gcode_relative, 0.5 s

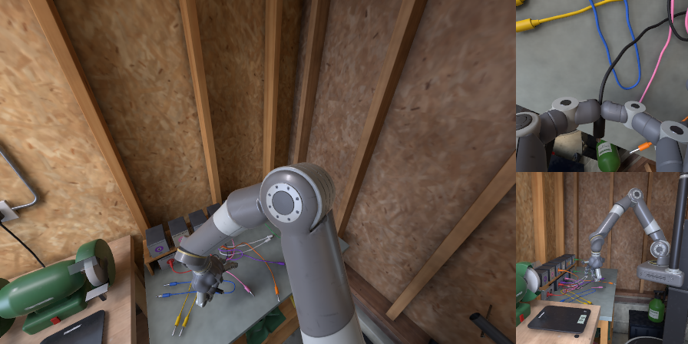R 408 275 114, 10 -10 -99, 86 -50 13, 0, tips 0 -13 158, 30 103 172, 0 8 161, -30 108 170. Base. Camera 30 147 846, 86 -9 -49, -11 -99 0

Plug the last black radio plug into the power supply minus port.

G91 G1 X26.6 Y53.0 Z25.0 A0.0 B-1.3 C35.3 S0.0
M100 (thumb) 0.0 2.2 -1.4
M100 (index) 0.0 -4.2 2.4
M100 (middle) 0.0 -3.4 -2.4
M100 (ring) 0.0 -9.2 5.3
